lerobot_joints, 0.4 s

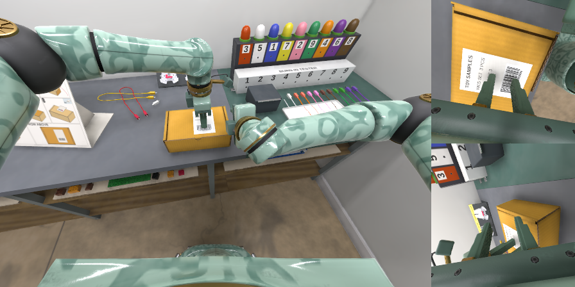R joints 92 31 -98 130 52 -108 39, 520 -61 131, 83 13 -54, -53 -9 -84, 40. L joints 111 12 -109 80 130 -90 8, 548 43 92, -1 0 -100, -99 -14 1, 28. Torso joints 247. Base. Head 0 54. Camera 178 0 471, 58 0 -81, 0 -100 0
{"right_j1.pos": 91.8, "right_j2.pos": 30.7, "right_j3.pos": -97.8, "right_j4.pos": 130.0, "right_j5.pos": 52.1, "right_j6.pos": -107.9, "right_j7.pos": 38.7, "right_grip.pos": 36, "left_j1.pos": 111.3, "left_j2.pos": 12.5, "left_j3.pos": -109.1, "left_j4.pos": 79.5, "left_j5.pos": 129.8, "left_j6.pos": -89.8, "left_j7.pos": 8.1, "left_grip.pos": 25, "t1.pos": 247.3, "forward.pos": 0.0, "left.pos": 0.0, "turn_left.pos": 0.0, "pan.pos": -0.1, "tilt.pos": 54.4}

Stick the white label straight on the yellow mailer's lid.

{"right_j1.pos": 96.5, "right_j2.pos": 37.8, "right_j3.pos": -94.6, "right_j4.pos": 128.2, "right_j5.pos": 61.4, "right_j6.pos": -97.6, "right_j7.pos": 26.8, "right_grip.pos": 36, "left_j1.pos": 110.1, "left_j2.pos": 12.3, "left_j3.pos": -109.3, "left_j4.pos": 79.5, "left_j5.pos": 128.1, "left_j6.pos": -88.6, "left_j7.pos": 8.0, "left_grip.pos": 25, "t1.pos": 246.7, "forward.pos": 0.1, "left.pos": 0.1, "turn_left.pos": 0.0, "pan.pos": -0.1, "tilt.pos": 54.4}
